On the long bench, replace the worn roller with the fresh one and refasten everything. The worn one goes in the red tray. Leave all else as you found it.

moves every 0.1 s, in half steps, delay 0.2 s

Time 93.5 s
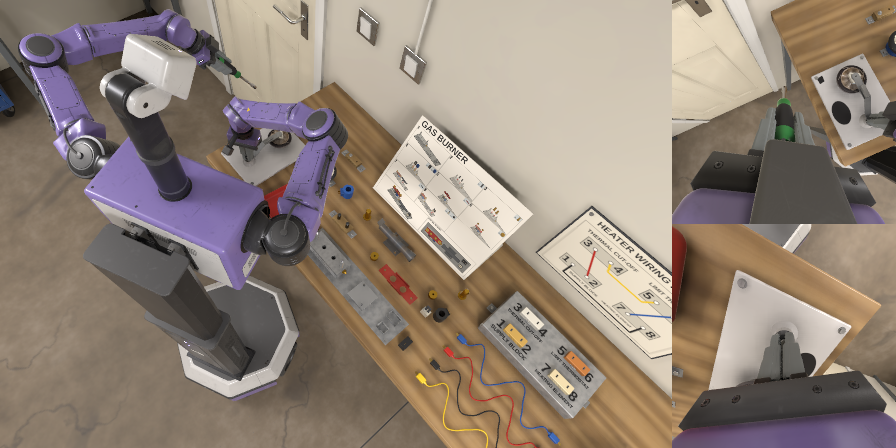C563 R446804458500600500400500494007e507711414 L430762515554582520513516402025e336702452

hold
hold
hold
R500500500500500500508
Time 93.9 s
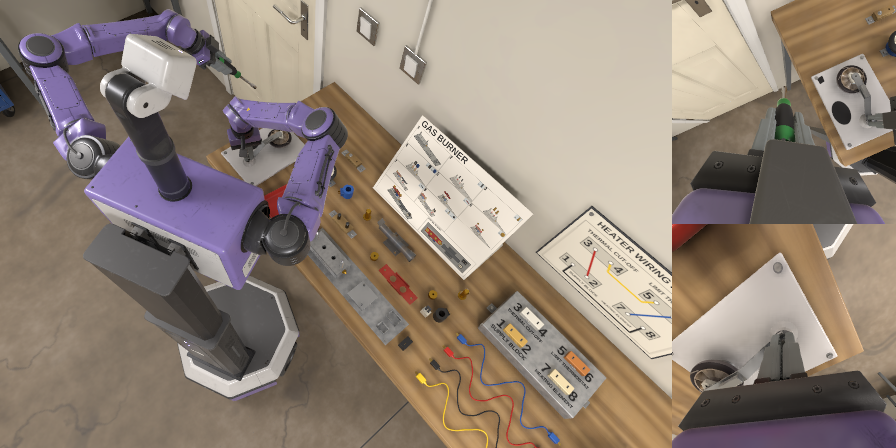C563 R446804458500600500405500470007e507711414 L430762515554582520513516402025e336702452

hold
hold
hold
R502500500500526500500
R502498500500568500500
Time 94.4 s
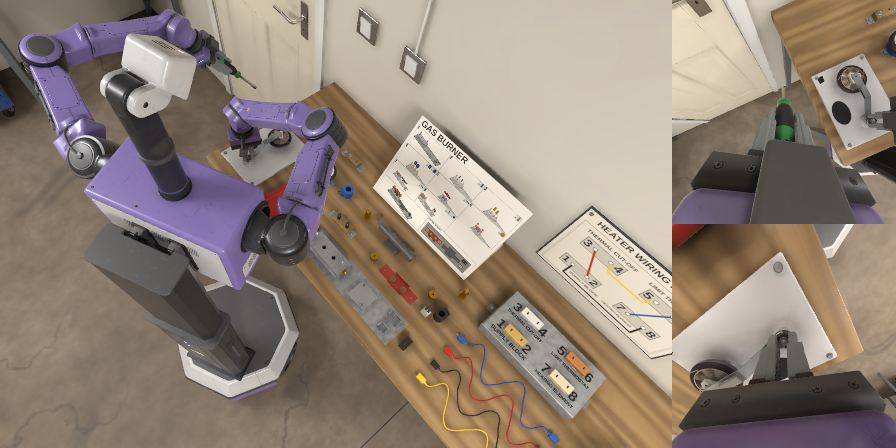C563 R446804458500600500405500469015e507711415 L429762515554582520513516402025e336702452

R500498500500604500500e498496500
R500500498500618500500
R500500498500622500500
R500500498500622500500
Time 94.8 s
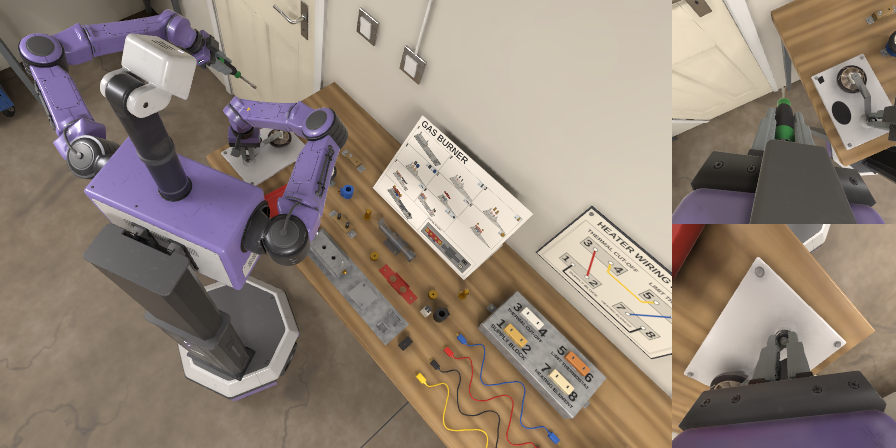C563 R446804458500600500403500525015e507711415 L430762515554582520513516402025e336701452

R500500500500622500500
R500500500500622500500
R500500500500624500500
R500498500500624500500
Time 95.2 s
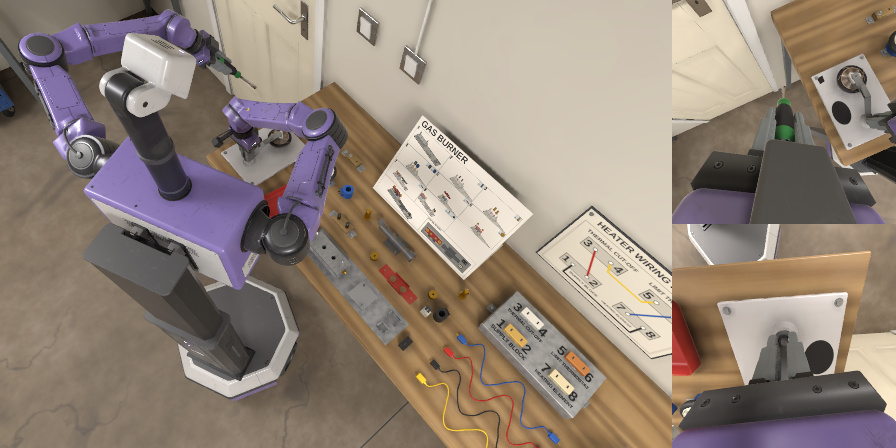C563 R446804458500600500451500587015e507712415 L430762515554582520513516402025e336702452

R500500500500624500500
R500500500500622500500
R500500500502622500500
R502498500502622500500
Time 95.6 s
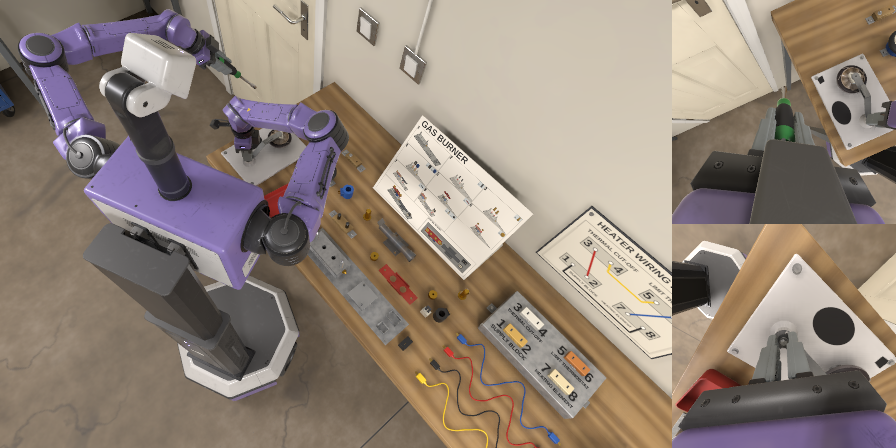C563 R446804458500600500520500598015e508714414 L429762515554582520513516402025e336702452

R502500498500622500500
R500500498500622500500
R498500500500624500500
R500500500500624500500
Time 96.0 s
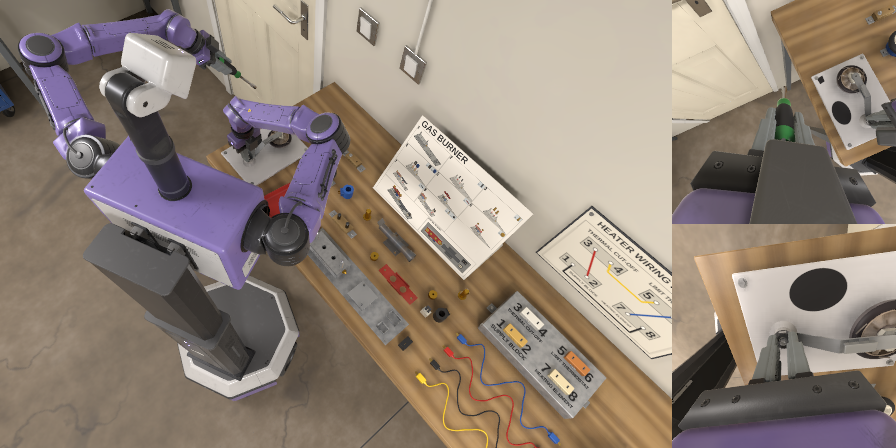C563 R446804458500600500589500546015e510716414 L430762515554582520513516402025e336702452

R500500500500622500500
R500500500500622500500
R502500500500622500500
R502500498500624500500
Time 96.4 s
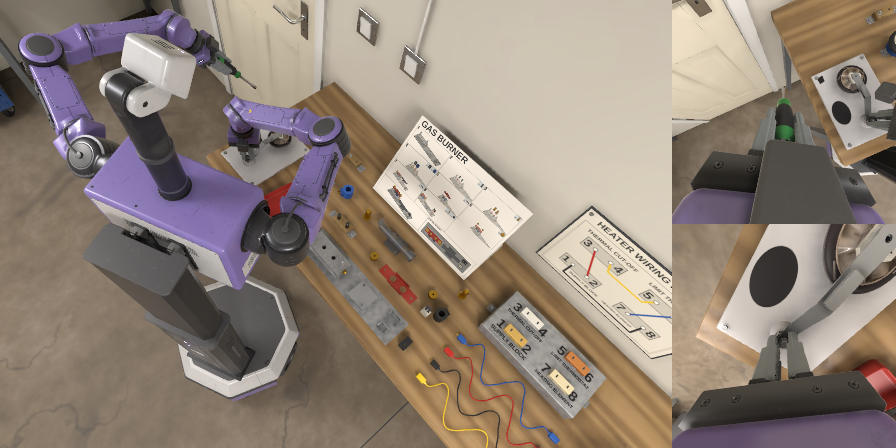C563 R446804458500600500597500477015e511719414 L430762515554582520513516402025e336702452

R500500498500622498500
R500500498500622498500
R500500500500622500500
R500500500500624500500
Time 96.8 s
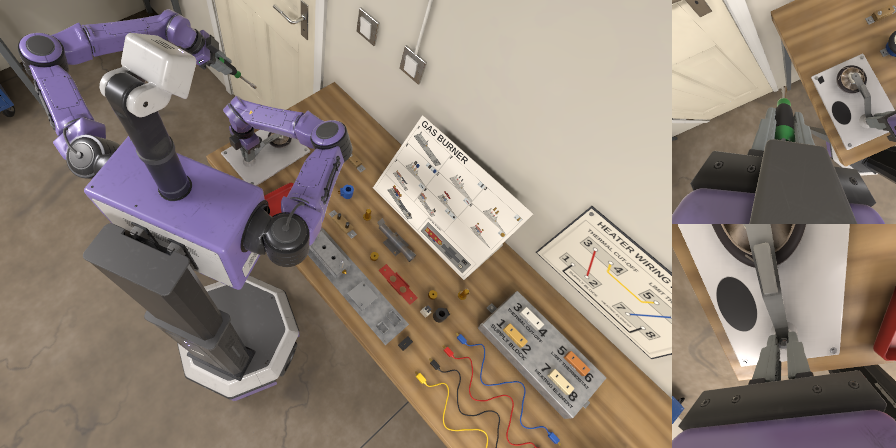C563 R446804458500600500551500414015e512723413 L430762515554582520513516402025e336702452

R500500498500600500500
R500500500500556500500
hold
hold
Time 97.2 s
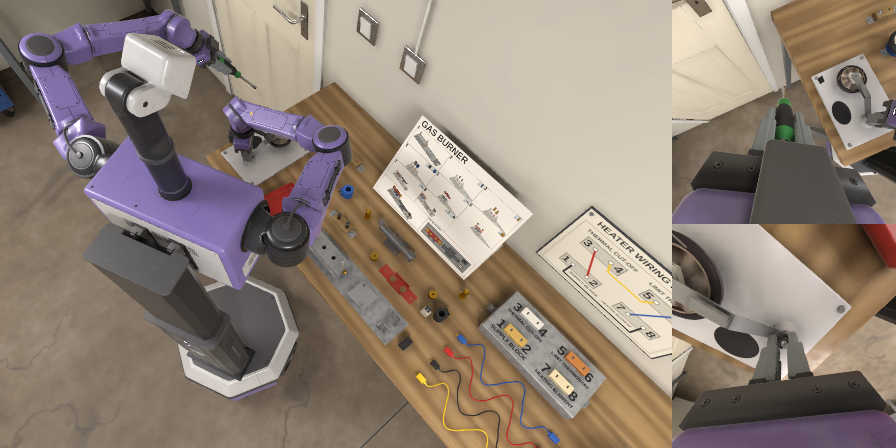C563 R446804458500600500482500402015e512726413 L430762515554582520513516402025e336702452

hold
R500498500500500500492
hold
hold
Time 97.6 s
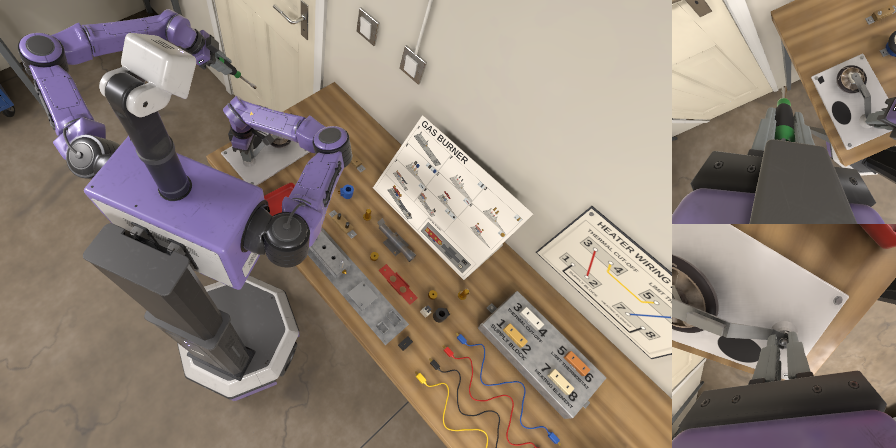C563 R446804458500600500478500402007e512726413 L430762515554582520513516402025e336702452

R500498500500500500497
R500498500500476500500
R500498500500432500500
R500498500502396500500
